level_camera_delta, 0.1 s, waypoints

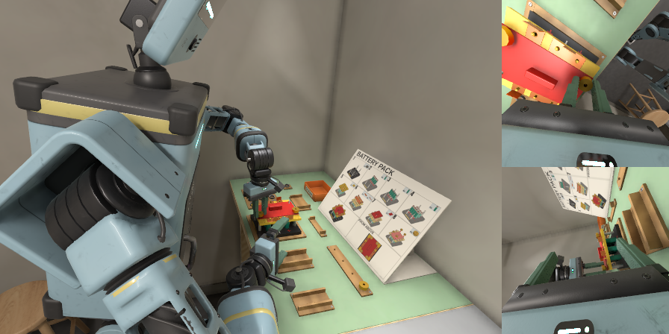R 94 504 635, 54 0 84, 1 100 -1, 110. L 32 535 818, 0 100 0, -84 0 -54, 24. Base. Camera 633, 0 40 92, 100 0 0

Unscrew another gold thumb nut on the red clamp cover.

R500500500499499500500 L501500499499422500491 B500500500
